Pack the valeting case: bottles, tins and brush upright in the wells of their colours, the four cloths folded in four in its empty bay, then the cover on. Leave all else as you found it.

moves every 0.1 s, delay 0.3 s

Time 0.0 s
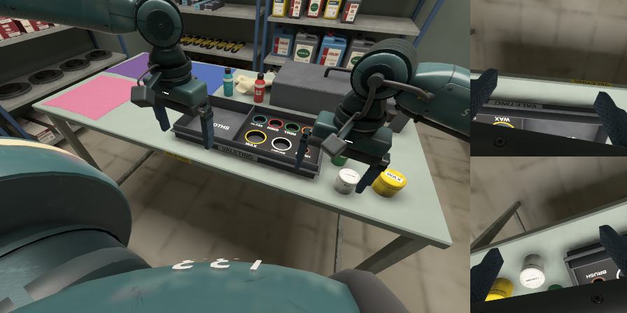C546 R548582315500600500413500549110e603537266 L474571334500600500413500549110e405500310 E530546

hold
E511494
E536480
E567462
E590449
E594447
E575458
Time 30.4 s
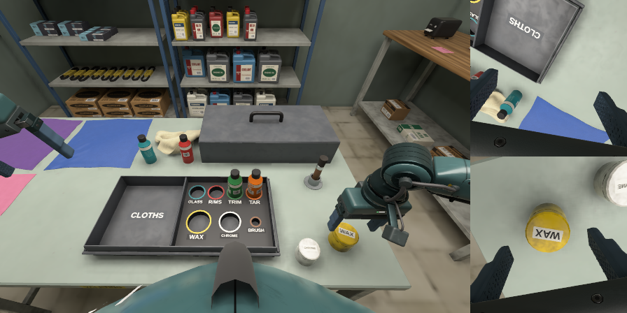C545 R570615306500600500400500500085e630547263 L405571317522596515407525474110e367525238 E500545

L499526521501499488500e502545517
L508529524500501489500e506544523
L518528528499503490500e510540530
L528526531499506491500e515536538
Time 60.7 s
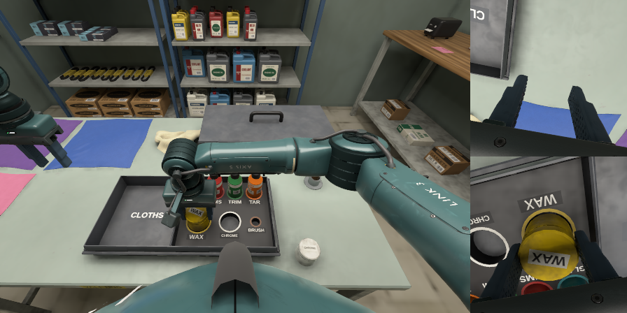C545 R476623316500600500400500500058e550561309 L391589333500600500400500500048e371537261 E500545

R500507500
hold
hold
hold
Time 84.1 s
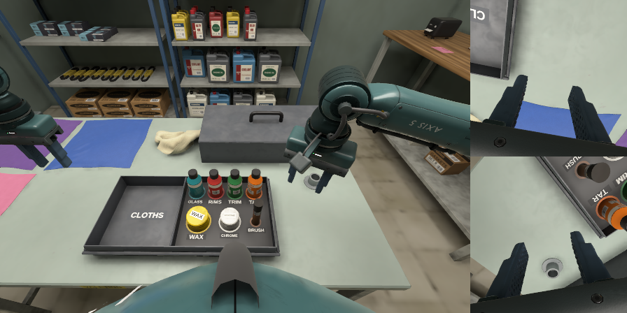C545 R540589319500600501412500548049e609547293 L391589333500600500400500500048e371537261 E500545

R500500500
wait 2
B500501500
B500503500
B500506501
B500508501
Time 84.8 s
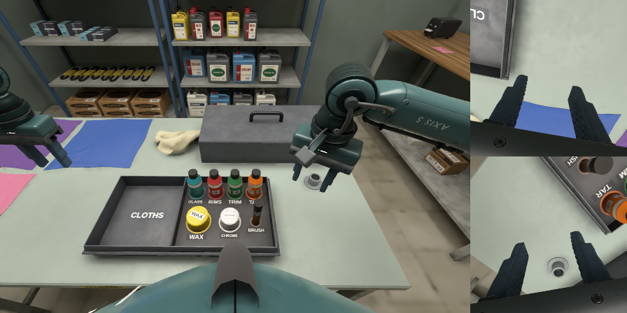C545 R541589319500600500413500550049e610547293 L391589333500600500400500500048e371537261 E500545

B501510501
B501512502
B501515502
B501517502
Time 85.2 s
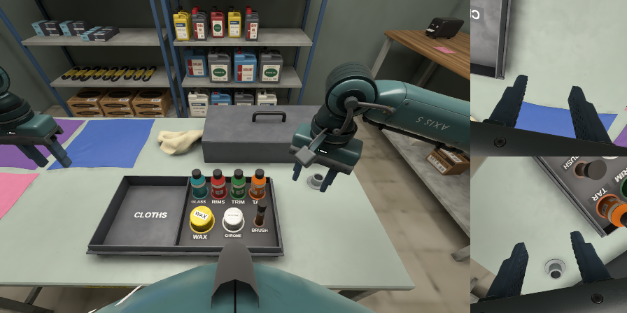C545 R541589319500600500413500550049e610547293 L391589333500600500400500500048e371537261 E500545

B501519503
B501521503
B502523503
B502525503
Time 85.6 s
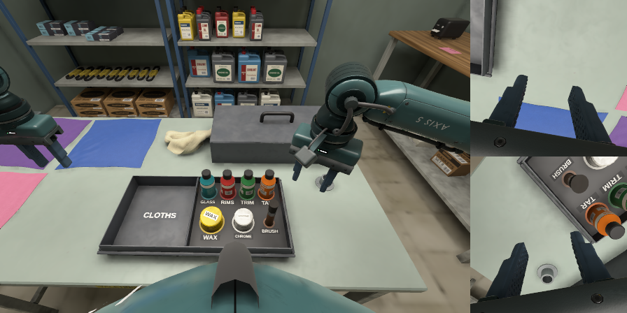C545 R541589319500600500413500550049e610547293 L391589333500600500400500500048e371537261 E500545

B502526504
B502528504
B502530504
B502532504
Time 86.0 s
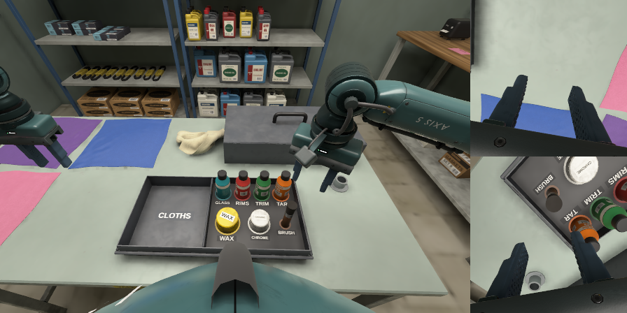C545 R541589319500600500413500550049e610547292 L391589333500600500400500500048e371537261 E500545

B502533504
B503534504
B503535505
B502536505
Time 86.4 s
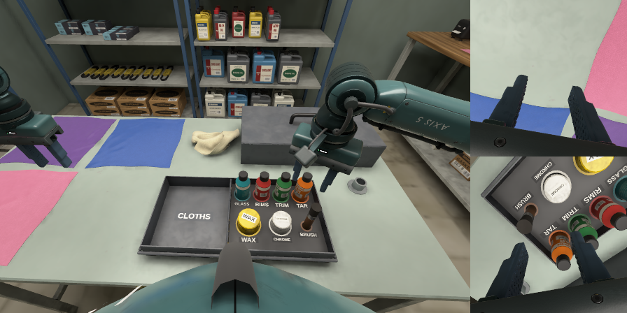C545 R541589319500600500413500550049e610547293 L391589333500600500400500500048e371537261 E500545

B502537505
B503538505
B503539505
B503540505
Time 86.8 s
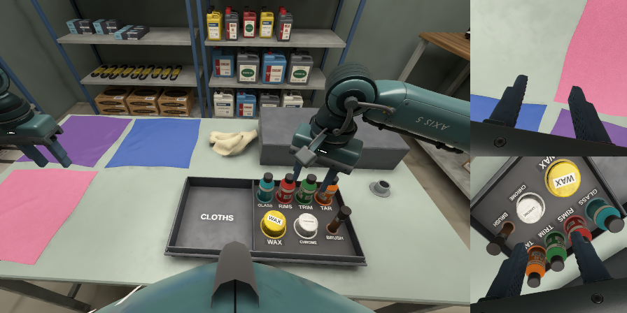C545 R541589319500600500413500550049e610547293 L391589333500600500400500500048e371537261 E500545

B503540506
B503540506
B502540505
B502541505
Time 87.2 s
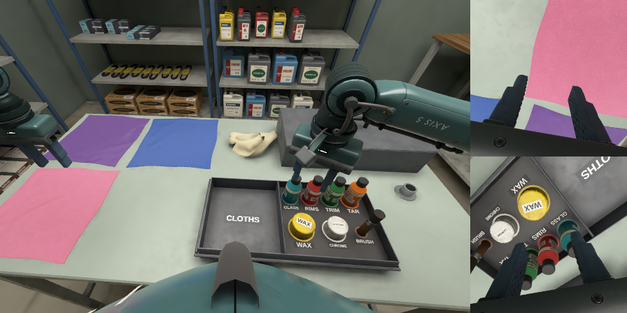C545 R541589319500600500413500550049e610547293 L391589333500600500400500500048e371537261 E500545

B503541506
B503540506
B503539505
B503539505
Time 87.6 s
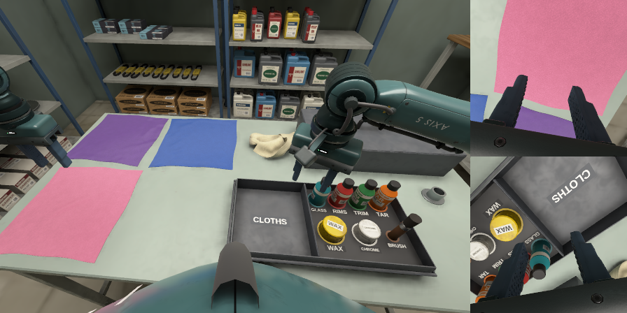C545 R541589319500600500413500550049e610547293 L391589333500600500400500500048e371537261 E500545

B503539505
B502538505
B502537505
B502536505
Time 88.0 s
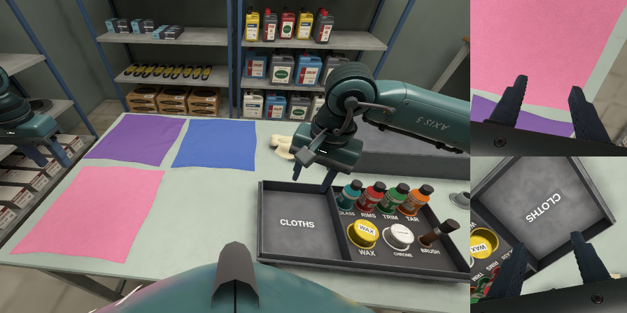C545 R541589319500600500413500550049e610547293 L391589333500600500400500500048e371537261 E500545

B503535505
B503534505
B502533504
B502531504
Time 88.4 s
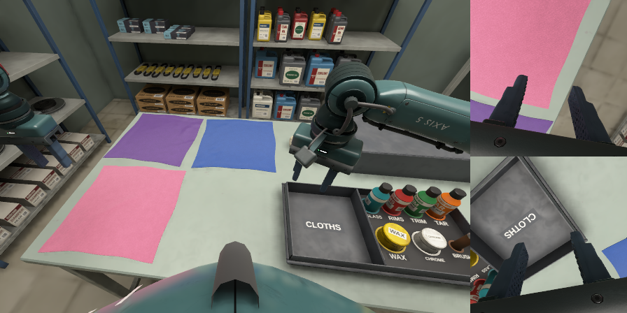C545 R541589319500600500413500550049e610547293 L391589333500600500400500500048e371537261 E500545

B502529504
B502528504
B502526503
B502524503
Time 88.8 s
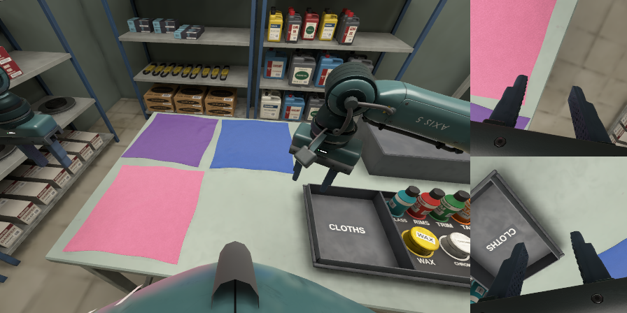C545 R541589319500600500413500550049e610547293 L391589333500600500400500500048e371537261 E500545

B501522503
B501520503
B501518502
B502516502
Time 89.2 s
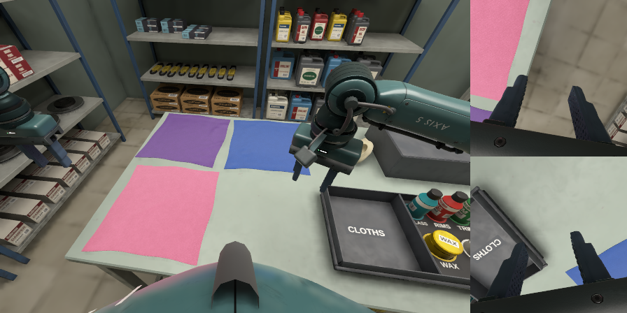C545 R541589319500600500413500550049e610547292 L391589333500600500400500500048e371537261 E500545

B501514502
B501512502
B501510501
B501507501
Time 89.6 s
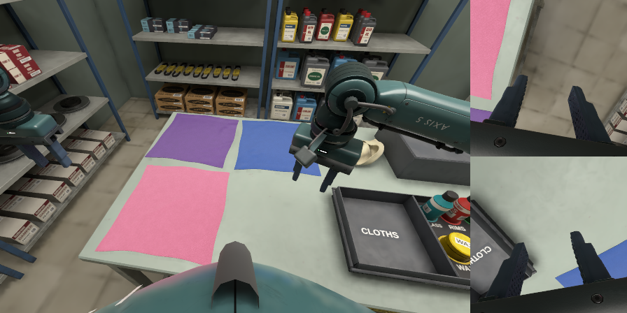C545 R541589319500600500413500550049e610547292 L391589333500600500400500500048e371537261 E500545

B500505501
hold
hold
hold
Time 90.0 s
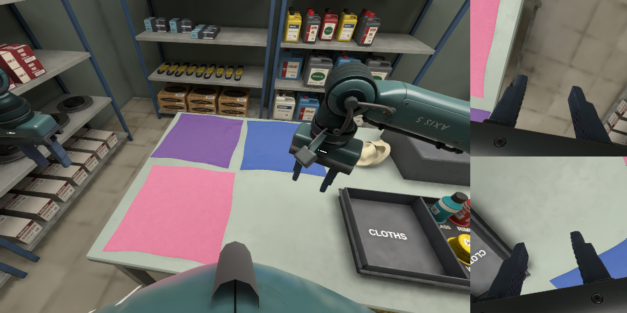C545 R541589319500600500413500550049e610547292 L391589333500600500400500500048e371537261 E500545

hold
hold
E500499
E500491
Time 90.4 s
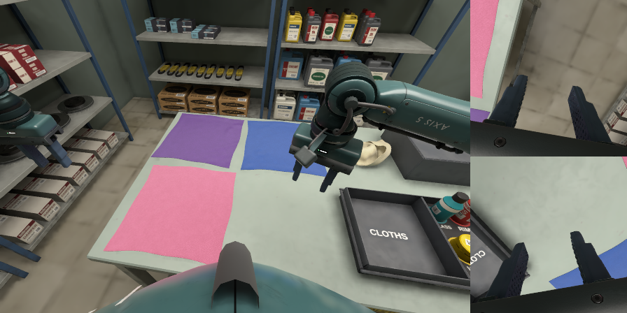C545 R541589319500600500413500550049e610547293 L391589333500600500400500500048e371537261 E500545

E500480
E500477
hold
hold
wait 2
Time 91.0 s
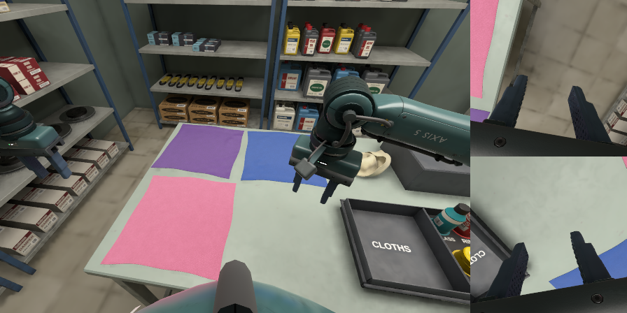C541 R541590318500600500413500550049e610548292 L391591332500600500400500500048e371538260 E500541

hold
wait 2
R496502499500502500500 L501501499500502500500
R492504497500505500500 L503502497500505500500
R486507494500509500500 L505504495500508500500
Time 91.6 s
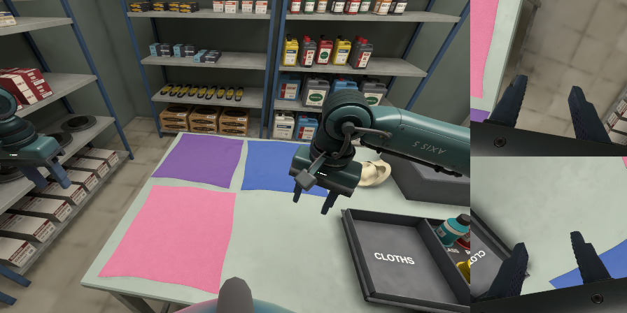C540 R541591318500600500413500550049e610549292 L391591332500600500400500500048e371539260 E500540

R480509492500513500500 L508506494500512500500
R475511491500515500500 L510508492500515500500
R473512491500517500500 L511509491500516500500
R473513490500517501500 L511509490500517500500
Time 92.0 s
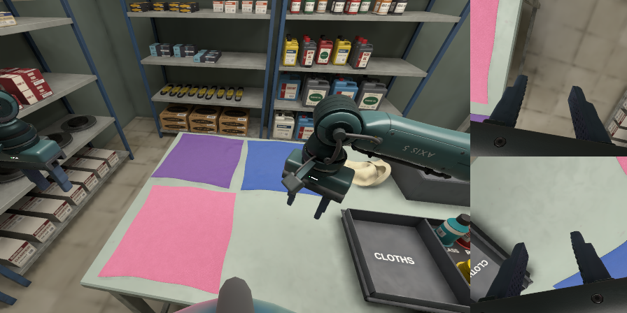C540 R535594316500600500421500561049e606550295 L393593330500600500401500512048e370539259 E500540

R473513490500517501500 L511508490500518500500
R473513490500518500500 L511508490499517500500
R473512490500518500500 L511509491499517499500
R473513490500517500500 L511509491500517499500
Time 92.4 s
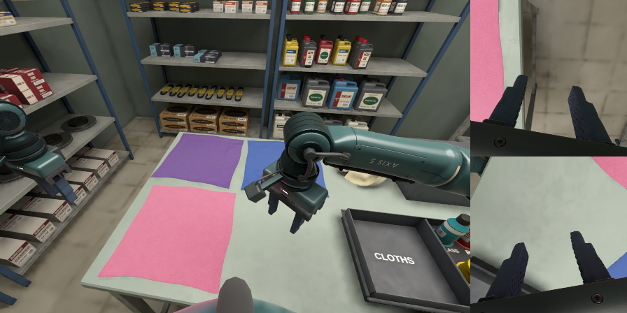C540 R524599311500600500438500579049e597555300 L398597326500600500407500537048e370540257 E500540

R473513490500517500500 L511509490500517500500
R473512490500518501500 L511508490500517500500
R473512490500518501500 L511508491500517500500
R473513490500517500500 L511509490500517500500
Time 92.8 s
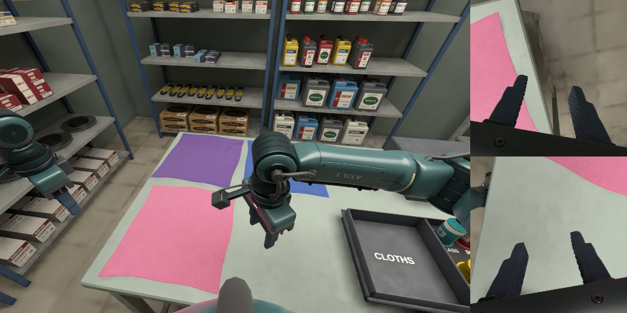C540 R512605307501600500461500592049e586559305 L403600322500600500420500559048e369541255 E500540

R472513490500517500500 L511509490500517500500
R473513490501517500500 L511508491500518500500
R475513491501517501500 L511508491500518500500
R479513492500517501500 L511509490500517500500
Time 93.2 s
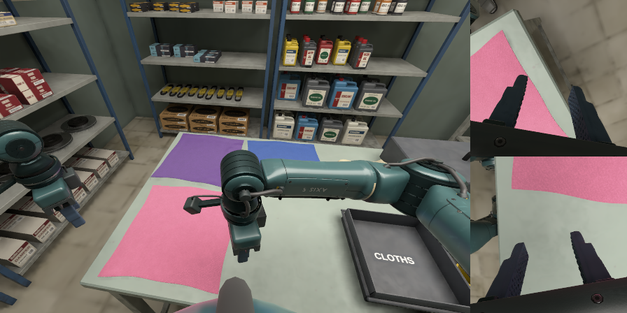C540 R500610302500600500487500599049e574564307 L408604318500600500438500578048e369542254 E500540

R483514494500515500500 L511509490500517499500
R486518495500509500500 L511508490500517499500
R489522497 L511508490500517500503
R494525498 L511509491500517500500
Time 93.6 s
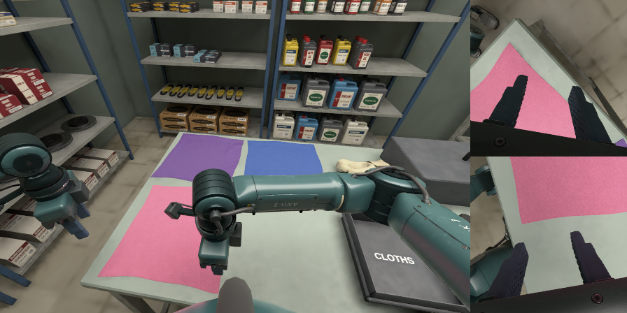C540 R491616299501600500511500599049e565569306 L413608314500600500460500592048e369543254 E500540

R498526499 L511509491500517500500e501500503
R500523500 L510509491499517500500e501498504
R500516500 L509508493500517500500
R500509500 L508509494500517500500
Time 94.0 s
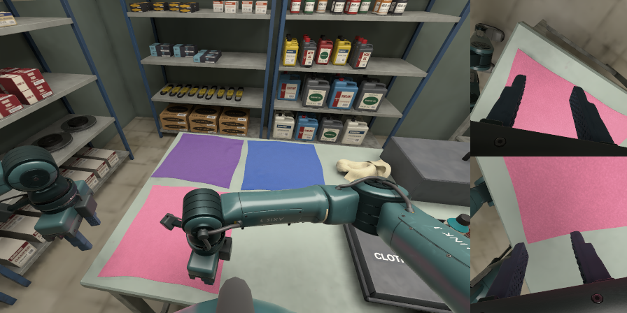C540 R488627298501600500514500599049e562574304 L417612310500600500485500599051e369543254 E500540

L507510494500515500500
L507514494500510500500
L507519494500504500500
L504524495500501500500
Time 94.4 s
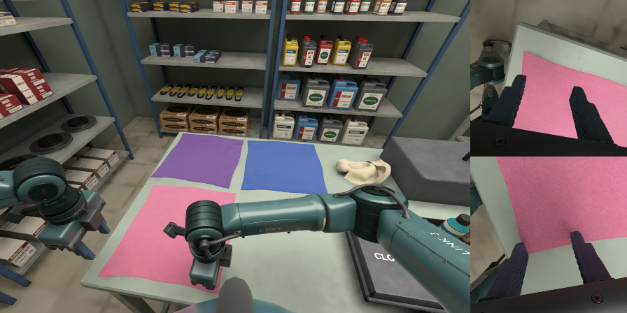C540 R488631298500600500514500599049e562576303 L421616307500600500510500599051e369544255 E500540

L502525498
L501522500
L500517500
L499509499
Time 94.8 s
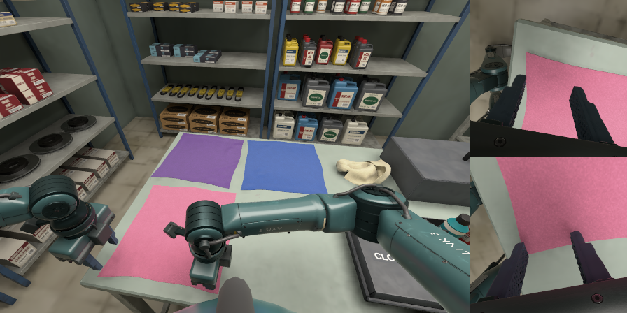C540 R488631298500600500514500599049e562576303 L423625305500600500514500599051e370547257 E500540

hold
L500500500
hold
R500501500
